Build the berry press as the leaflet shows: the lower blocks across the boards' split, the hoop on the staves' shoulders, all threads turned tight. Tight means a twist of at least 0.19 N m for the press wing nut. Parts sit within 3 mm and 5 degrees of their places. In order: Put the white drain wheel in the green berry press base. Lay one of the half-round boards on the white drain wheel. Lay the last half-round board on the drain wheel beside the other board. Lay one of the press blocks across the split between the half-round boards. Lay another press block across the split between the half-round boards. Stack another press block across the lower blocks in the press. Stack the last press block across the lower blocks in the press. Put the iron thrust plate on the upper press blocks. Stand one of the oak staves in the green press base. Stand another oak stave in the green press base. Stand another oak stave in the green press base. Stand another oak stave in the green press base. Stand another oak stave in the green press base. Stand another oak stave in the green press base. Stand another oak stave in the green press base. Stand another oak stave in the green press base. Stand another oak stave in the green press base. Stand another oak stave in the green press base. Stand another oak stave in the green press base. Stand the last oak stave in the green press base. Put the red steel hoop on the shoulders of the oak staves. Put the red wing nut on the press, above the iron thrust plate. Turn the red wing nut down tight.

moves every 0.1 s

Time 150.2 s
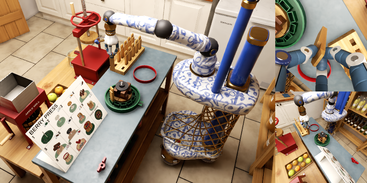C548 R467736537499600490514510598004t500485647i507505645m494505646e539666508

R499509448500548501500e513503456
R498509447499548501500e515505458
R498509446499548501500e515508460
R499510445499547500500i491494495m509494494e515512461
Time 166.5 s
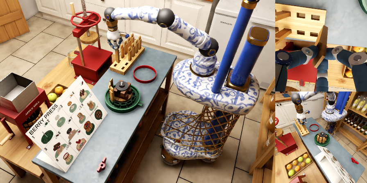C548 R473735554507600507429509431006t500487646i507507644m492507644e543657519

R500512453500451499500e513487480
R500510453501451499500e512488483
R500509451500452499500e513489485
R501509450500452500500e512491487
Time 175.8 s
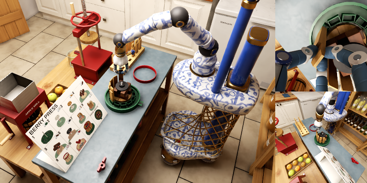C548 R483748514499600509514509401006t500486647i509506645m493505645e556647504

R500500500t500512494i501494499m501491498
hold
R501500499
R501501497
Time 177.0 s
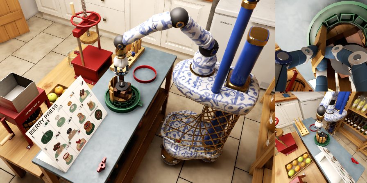C548 R484750513499600509514509401006t500486647i509506645m493505646e556648504

hold
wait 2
R500497501501500500500
R500494502
R500495501
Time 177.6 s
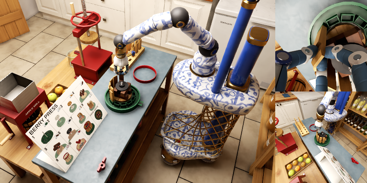C548 R484748513499600510514510401006t500486647i509506645m493505646e556647504

R500497501
hold
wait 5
R500500499
R498501497
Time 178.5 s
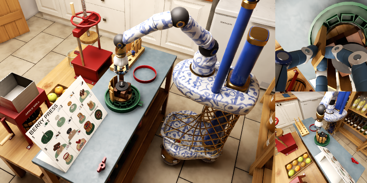C548 R483748513499600510514510401006t500486647i509506645m493505646e556647504

R498502496
R498504498
R499505499
R500505500
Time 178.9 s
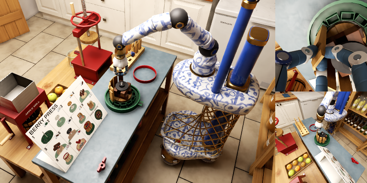C548 R483750512499600510514510401006t500486647i509506645m493505646e555648503

R501505500
R501504500
hold
hold
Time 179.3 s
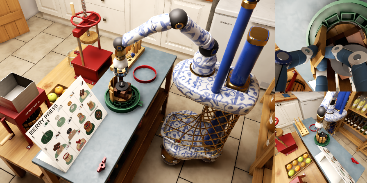C548 R483751512499600510514510401006t500486647i509506645m493505646e555649503

hold
R500506502t500507497i501497499m501496498
R500512502t500501500i500499500m500499500
R501512501t500499500i501500500m499500500
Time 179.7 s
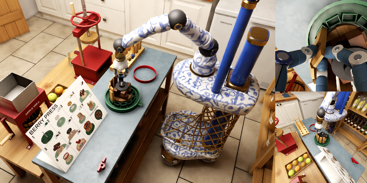C548 R483755512499600510514510401007t500485647i509506645m493506646e553650503

R501508501t500498499i502501500m498500500
R500504501t500498499m497501500
Rt500498499i503501500m497501500
Rt500494500i507504501m491504501
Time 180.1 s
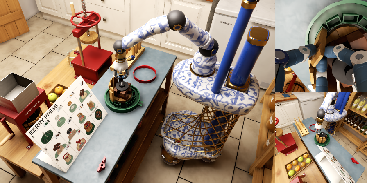C548 R483756512499600510514510401012t500483647i511507645m490507646e553651503

Rt500496500
Ri505503501
R500491500500501500500t500498500i504502501m495502500
R500472500500503500500t500497500i504502501m495502500
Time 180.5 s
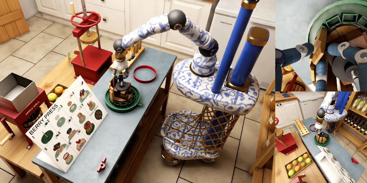C548 R483753512499600510513510401026t500478647i518511646m482510646e553650503

R500459505500509500500
R499457516500519500500e509490503
R497466531500530500500e501497506
R495482548500539500500e491505512
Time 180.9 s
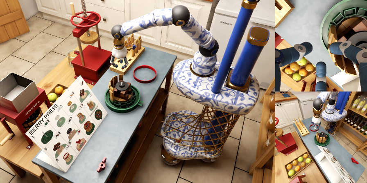C548 R482737522502599510478510403031t500476647i520512647m479512647e557646505

R496497561499545500500e483511517
R498506566500549501500e479515519
R501510566500551501500e478518522
R503511566500552501500e477520526
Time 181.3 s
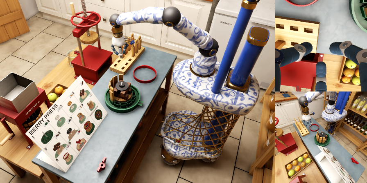C548 R481740551508600505417510445031t500476647i520512647m479512647e548652514

R502511567500551501500e478522530
R502511566500550501500e478526534
R501511564500547501500
R498510561500542501500
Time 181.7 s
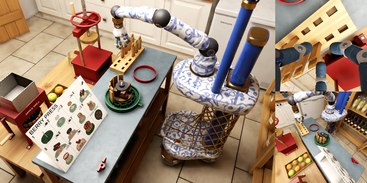C548 R481745579510600498402510516032t500476647i520512647m479512647e539663529

R497510551500534501500
R497512537501524501500
R497511522501514501500
R499505509500506500500
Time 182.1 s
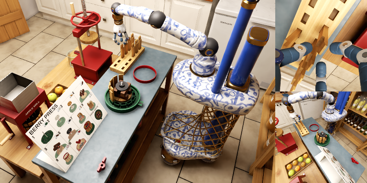C548 R479749593509600496412510546032t500476647i520512647m479512647e535674543

R500501502
hold
hold
hold
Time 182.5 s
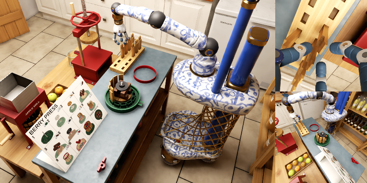C548 R479749593509600496412510546032t500476647i520512647m479512647e535674544

R499512502t500503500i498499500m502499500
R498523503t500505500i496497500m504498500
R499523502499499500500t500505500m504498500
R500517500t500505500i496497500m504498500
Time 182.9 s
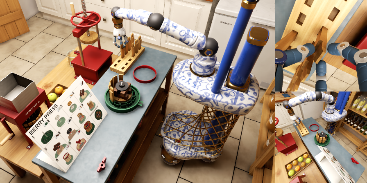C548 R479758594509599495412510545023t500481647i517510647m482510647e533678545

R501508500500500500500t500505500i496497500m504498500
Rt500505500i496498500m504498500
Rt500505500i495498500m504497500
Rt500505500i495498500m504497500
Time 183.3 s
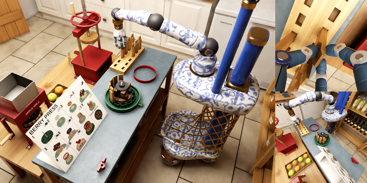C548 R479759594509599495412510546014t500486647i513508647m486508647e533679545

Rt500500499i495497500m501500500
Rt500503498i497497498m504498498
R500499500t500507496i494495495m508495495
R500498500t500511495i492494494m510493494
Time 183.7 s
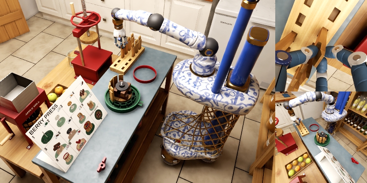C548 R479759594509599495412510546008t500487646i509506645m491507645e533679545

R500494500i493494495m507494495
R500480500i495493496m504494497
R501465497i496493497m502494498
R503456486500498500500i497493497e506478486
